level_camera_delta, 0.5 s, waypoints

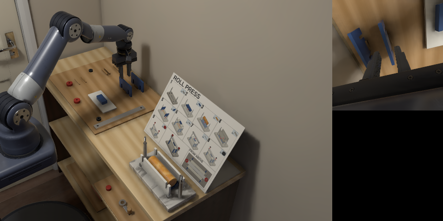R -156 1009 1492, 0 100 0, -81 0 -59, 30. Base. Camera 1122, 3 63 77, 100 -4 0

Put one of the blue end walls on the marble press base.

R500533501
